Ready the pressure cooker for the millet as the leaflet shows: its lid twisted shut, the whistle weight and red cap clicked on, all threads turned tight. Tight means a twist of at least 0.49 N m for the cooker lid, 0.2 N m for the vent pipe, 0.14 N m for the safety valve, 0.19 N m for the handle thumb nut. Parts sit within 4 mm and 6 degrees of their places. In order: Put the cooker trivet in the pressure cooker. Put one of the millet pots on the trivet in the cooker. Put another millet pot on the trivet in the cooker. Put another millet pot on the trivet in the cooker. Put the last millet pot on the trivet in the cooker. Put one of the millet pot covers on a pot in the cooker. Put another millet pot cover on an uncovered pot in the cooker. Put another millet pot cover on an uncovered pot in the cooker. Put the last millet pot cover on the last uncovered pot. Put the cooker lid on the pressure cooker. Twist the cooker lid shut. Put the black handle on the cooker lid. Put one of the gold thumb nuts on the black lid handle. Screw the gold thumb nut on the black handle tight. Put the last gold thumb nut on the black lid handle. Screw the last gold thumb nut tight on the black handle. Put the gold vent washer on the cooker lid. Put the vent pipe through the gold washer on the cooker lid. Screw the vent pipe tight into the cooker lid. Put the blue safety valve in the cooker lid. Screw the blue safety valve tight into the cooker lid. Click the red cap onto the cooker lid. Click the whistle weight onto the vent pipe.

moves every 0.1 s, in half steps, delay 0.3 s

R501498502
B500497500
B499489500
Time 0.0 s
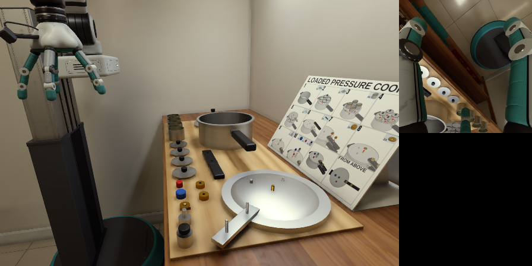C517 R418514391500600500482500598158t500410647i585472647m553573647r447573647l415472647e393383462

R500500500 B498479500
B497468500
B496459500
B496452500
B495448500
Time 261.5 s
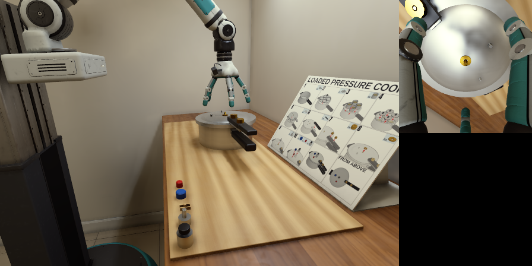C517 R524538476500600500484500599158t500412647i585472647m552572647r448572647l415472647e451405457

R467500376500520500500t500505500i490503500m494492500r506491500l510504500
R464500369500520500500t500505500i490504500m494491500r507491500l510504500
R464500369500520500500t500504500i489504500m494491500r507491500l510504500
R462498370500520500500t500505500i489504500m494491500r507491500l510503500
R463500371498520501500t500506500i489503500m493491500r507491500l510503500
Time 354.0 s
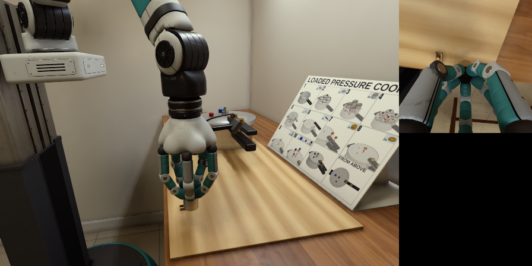C517 R495559354500600499442499418016t500485647i514496647m509513647r490514647l484495647e445414395

R525468617
R525468617
R524468615
R524468615
R524468615
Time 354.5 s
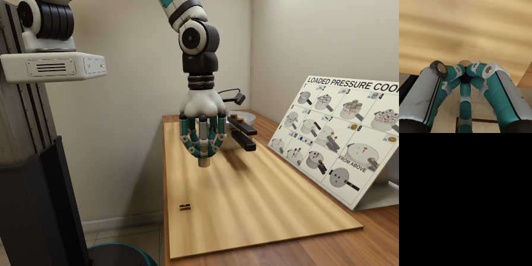C517 R502551385500600499442499418016t500485647i514496647m509513646r490514647l484495647e447405413

R525468617
R527468616
R526468614
R528466613
R526468614
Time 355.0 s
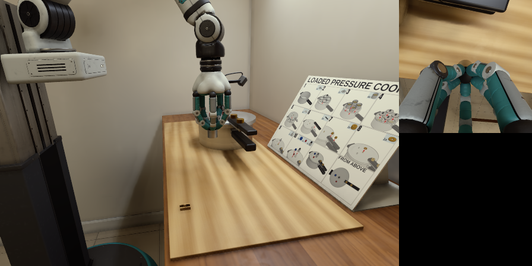C517 R509543416500600499442499418016t500485647i514496647m509513646r490514647l485495647e447400430

R524470615
R525468612
R525468612
R525468612
R525470608i482505489l518506489
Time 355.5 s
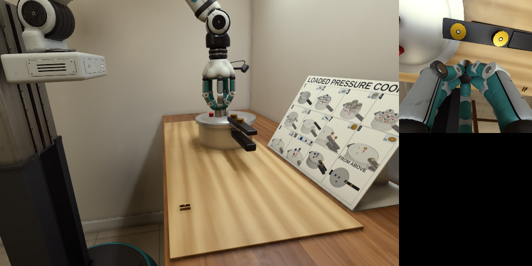C517 R516535447500600499442499418016t500485647i514496647m509513646r490514647l484495647e446398445

R519474586
R513482560
R506488531
R503494510
hold
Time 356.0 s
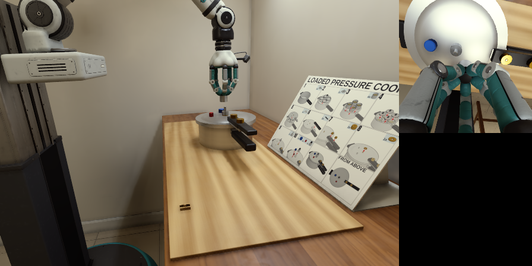C517 R523528475500600499443499418016t500485647i514496647m509513646r490514647l484496647e446400456

R499498498502498499500
hold
hold
R498514496
R502528495
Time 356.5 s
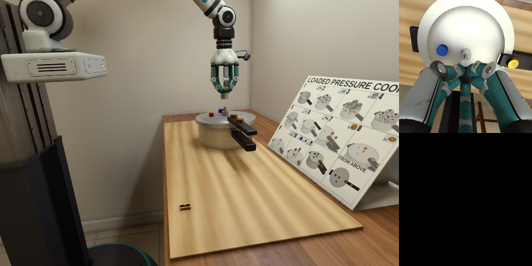C517 R524527478500600500443500418016t500485647i514496647m509513646r490514647l484496647e446401456

R502534495m490484489r512482487
R501528497
R497520499
R497512499
hold
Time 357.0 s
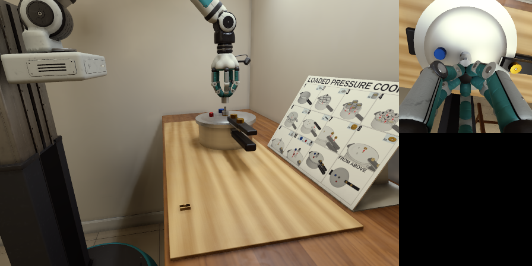C517 R524533477500600500443500418016t500485647i514496647m509513646r490514647l484496647e449404457

R498504496
hold
hold
R499504498t500517490i478506485m487481485r515479483l522507486
R499514498t500525482i467510473m480472473r522470471l533510474
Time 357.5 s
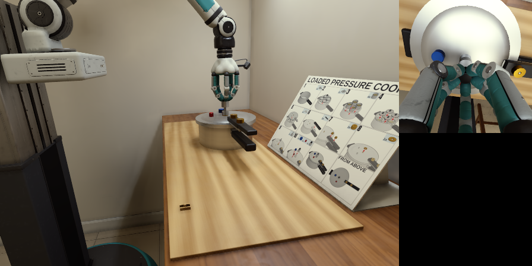C517 R524536477500600500443500418016t500485647i514496647m509513646r490514647l484496647e450405457

R499518498t499530478i462512465m477468466r525466463l538512467
R499514498r525465463l538512466
R499512498r525465462
R499512498m477468466r524466464
R499518498
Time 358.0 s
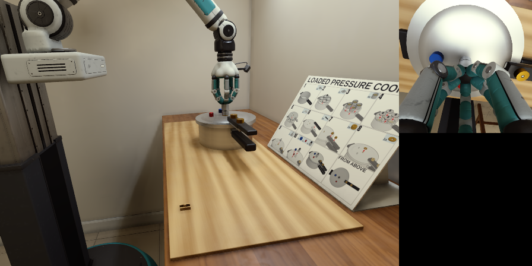C517 R524539477500600500443500418014t500486646i513496646m509512646r491513647l485496646e452407458

R499522498
R499528498
R499532498
hold
R499532498
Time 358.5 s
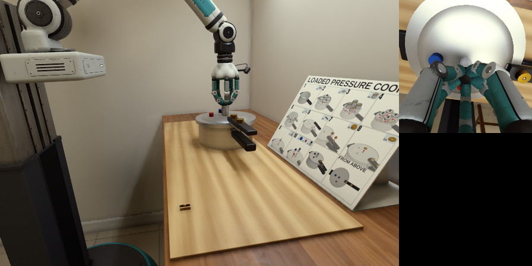C517 R524539477500600500443500418014t500486646i514496646m509512646r491513646l485496646e453408458

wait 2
R499522498
R499514498
R499506498
R499498498
R499496498
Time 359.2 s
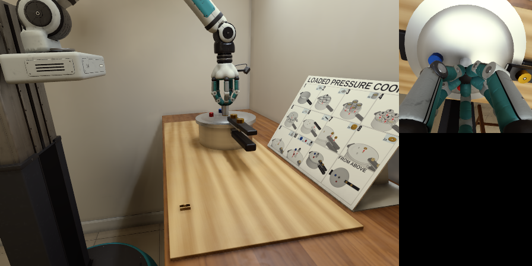C517 R524540477500600500443500418014t500486646i514496646m509512646r491513646l485496646e452408458

R499494498
hold
hold
R499496498
R499498498t500523485i469510476m481474477r519473476l531509477
Rt500508496i488504494m493490494r507490494l512503494
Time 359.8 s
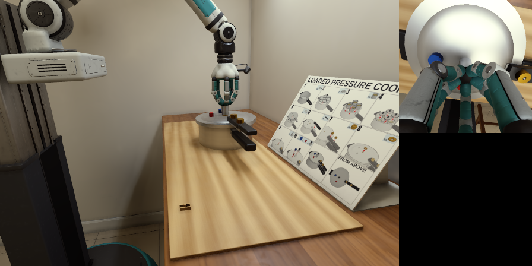C517 R524540477500600500443500418014t500486646i514496646m509512646r491513646l485496646e452407458

Rt500499500i500500501m500500501r500500501l500500501
Ri500500499m500500499r500501500l499500500
Rt500499499i500500499m500500499r500500499
Ri500500499m500500499r500500499l500500499
Rt500498499i502499499m501501499r499501499l498499499
Rt500493500i507497499m504505499r496504499l494497499
Ri509497499m505506499r496505499l493496499
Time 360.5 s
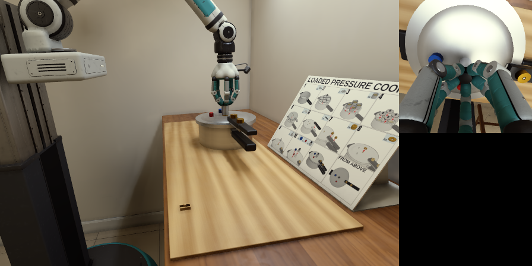C517 R524539477500600500443500418020t500483646i516496647m510515647r489516647l483496647e452407458

Ri506498500m504505500l495497500
Ri503499501m502502501r499502501l498499501
Rm500500501
hold
Ri499500500r500499500
hold
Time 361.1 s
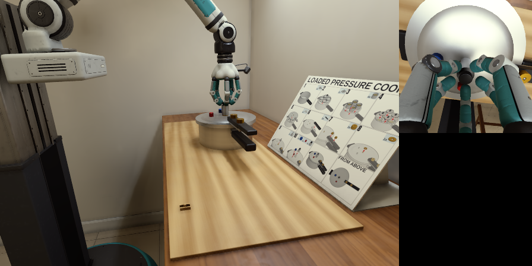C517 R524539477500600500443500418032t500476646i523493647m514520646r486520647l477492647e452407458

hold
R497476499
R498452496t500498500i502499500m501501500r499501500l499500500
R497432490t500494500i505498500m503504500r497504500l495498500
R499426480t500491500i508497500m505507500r495507500l492497500
R502422462i507498500
R503424441
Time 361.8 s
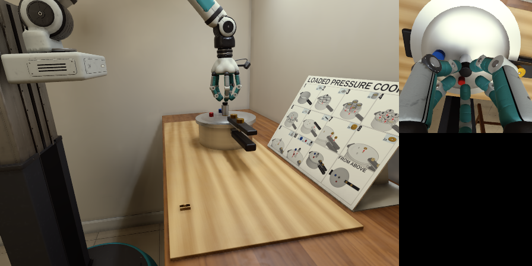C517 R524531477500600500443500418035t500474646i524492646m515521646r485521647l476492647e448403456

R502428430
R502434430
R502448444
R502462457
R500480476
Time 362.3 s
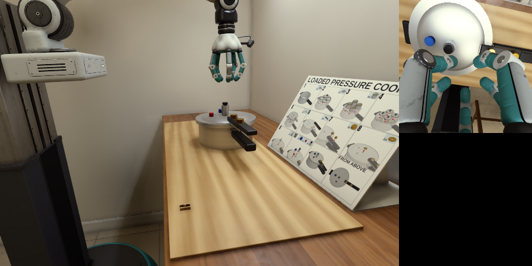C517 R525512463500600500443500418050t500467646i531490646m519526647r480526647l469490647e440394448

hold
R497498499
hold
hold
hold
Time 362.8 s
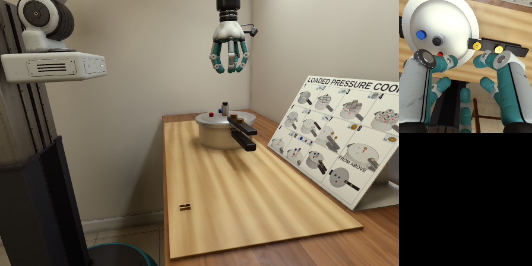C517 R525507457500600500443500418050t500467646i531490646m519527647r480527647l469490647e438392446

hold
hold
hold
hold
hold
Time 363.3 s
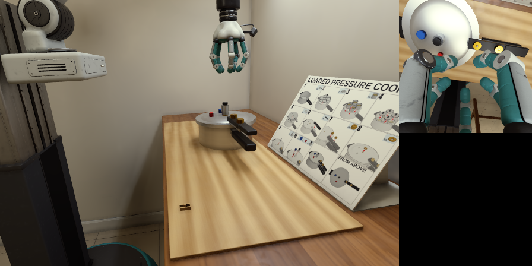C517 R525507457500600500443500418050t500467646i531490646m519527647r480527647l469490647e438392446

hold
hold
hold
hold
hold
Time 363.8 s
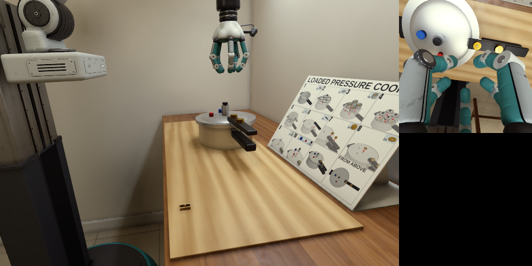C517 R525507457500600500443500418050t500467646i531490646m519527647r480527647l469490647e438392446

done
